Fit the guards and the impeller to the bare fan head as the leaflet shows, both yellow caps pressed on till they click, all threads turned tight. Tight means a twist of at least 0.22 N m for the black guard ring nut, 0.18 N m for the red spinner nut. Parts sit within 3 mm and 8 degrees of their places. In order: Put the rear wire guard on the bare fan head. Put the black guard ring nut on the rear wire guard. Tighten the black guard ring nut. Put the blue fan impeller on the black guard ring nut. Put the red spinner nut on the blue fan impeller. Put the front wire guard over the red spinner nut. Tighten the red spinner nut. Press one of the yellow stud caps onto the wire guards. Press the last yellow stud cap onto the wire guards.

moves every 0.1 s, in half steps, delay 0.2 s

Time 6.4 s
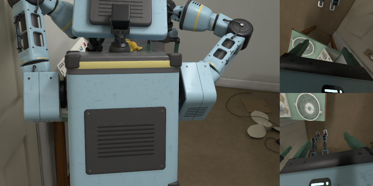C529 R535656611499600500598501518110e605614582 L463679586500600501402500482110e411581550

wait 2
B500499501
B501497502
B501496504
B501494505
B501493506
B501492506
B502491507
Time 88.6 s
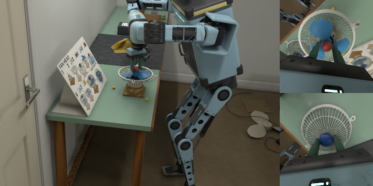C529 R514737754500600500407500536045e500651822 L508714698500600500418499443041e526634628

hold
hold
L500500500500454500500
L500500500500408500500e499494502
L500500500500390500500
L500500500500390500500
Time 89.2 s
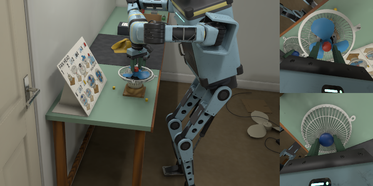C529 R514737754500600500407500536045e500651822 L508714698500600500432500426041e526634628

L500500500500390500500e500498500
L500500500501388498500
L500498500500388500500
L500500500500390500500e501496498
L500500500500390500500
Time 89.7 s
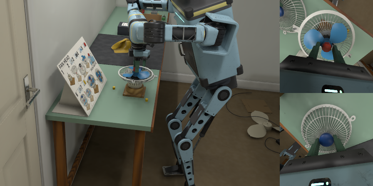C529 R514737754500600500407500536045e500651822 L508714698500600500529500404041e525633628

L500500500500390500500
L500500500500390500500e500498500
L500500500500390500500
L500500500500388500500
L500500500500388500500e501494503
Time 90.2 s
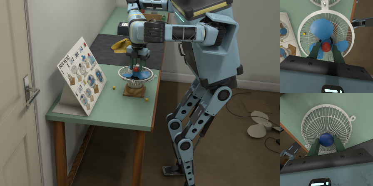C529 R514737754500600500407500536045e500651822 L508714698500600500597500476041e525633629

L500500500500390500500
L500500500499390502500
L500502500500390500500
L500500500500390500500e499496502
L500500500500390500500
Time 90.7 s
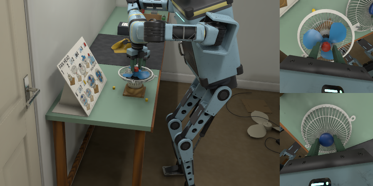C529 R514737754500600500407500536045e500651822 L508714698500600500570500572041e525632629

L500500500500390500500
L500500500500388500500
L500500500500388500500e500492504
L500500500500390500500
L500500500500390500500
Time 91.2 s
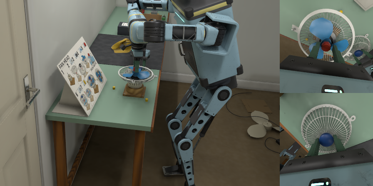C529 R514737754500600500407500536045e500651822 L508714698500600500474500596041e525633629

L500502500500390500500
L500500500500398500460e499496502
L500500500500440500460
L500498500500492500462
L500498500500548500500
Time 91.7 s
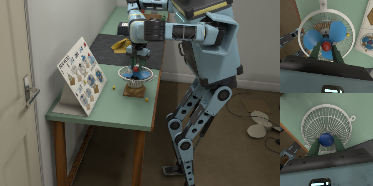C529 R514737754500600500407500536045e500651822 L508714698500600500406500533030e525631629

L500498500500588500500
L500498500500606500500
L500498500500610500500e500498500
L500498500500610500500
L499498502500608500500
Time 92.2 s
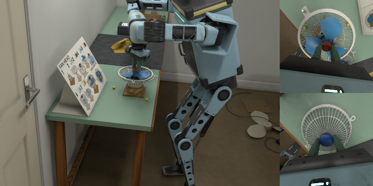C529 R514737754500600500407500536045e500651822 L508714698500600500443500582027e525632629

L499498502500610500500e500500500
L499498502500610500500
L499498502500610500500
L498498504500610500500e499498502
L498498504500610500500
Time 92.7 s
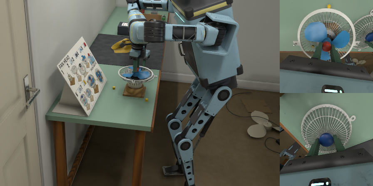C529 R514737754500600500407500536045e500651822 L508714698500600500541500591027e526633628

L500498504500608500500
L500498504500608500500e499498502
L500498504500610500500
L500498504502610501500
L502498505500610500500e499500502
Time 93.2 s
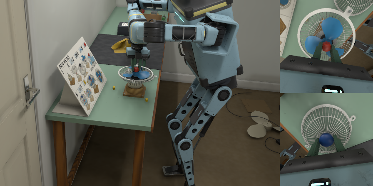C529 R514737754500600500407500536045e500651822 L507714698500600499599500513027e525633628

L502498505500610500500
L502498505501610498500
L502498505501610498500e499498502
L503498504500610500500
L503498504500610500500
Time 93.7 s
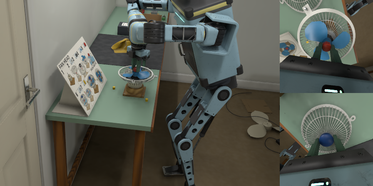C529 R514737754500600500407500536045e500651822 L507714698500600499563500422027e525634628

L503498504501610498500
L504498502501610498500e500500500
L504498502500610500500
L504498502500610500500
L504498502500602500515e500496504
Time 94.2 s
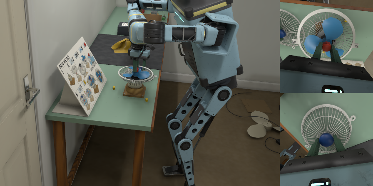C529 R514737754500600500407500536045e500651822 L507715698499600500466499406027e525634628

L504498502500568500500
L502498501500530500500
L501502498498508499500
L499500497500502500500
L500500500
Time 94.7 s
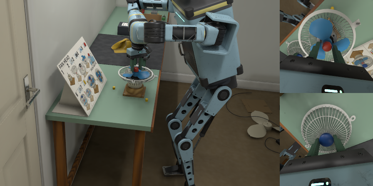C529 R514737754500600500407500536045e500651822 L508714698500600500417500444042e526633628

hold
hold
hold
L500500500498454499500
L500500500500408500500
L500500500500390500500e500498500
